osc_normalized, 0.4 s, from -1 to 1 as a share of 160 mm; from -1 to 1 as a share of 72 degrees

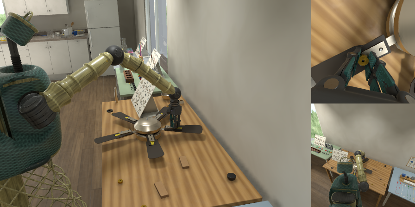R 912 -173 857, 0 0 -100, -2 100 0, 23. Base. Camera -87 -1488 1708, 50 78 -39, 83 -55 -4

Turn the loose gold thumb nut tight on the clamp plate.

[-0.003, 0.004, 0.000, -0.004, -0.005, 0.010, 0.37, 0.000, 0.000, 0.000]
